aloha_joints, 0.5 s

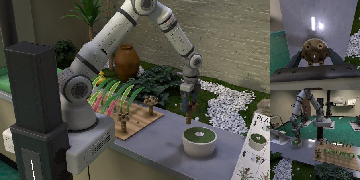R joints 35 40 104 1 37 -118, 500 -300 212, 0 1 -100, 99 -12 -1, 83. Torso joints 484. Base. Camera -988 -832 999, 80 44 -41, 47 -88 -2
[0.602, 0.704, 1.812, 0.016, 0.638, -2.068, 0.76, 0.484, 0.000, 0.000, 0.000]

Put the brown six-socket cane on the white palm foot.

[0.699, 0.753, 1.725, 0.007, 0.671, -2.372, 0.67, 0.484, 0.000, 0.000, 0.000]
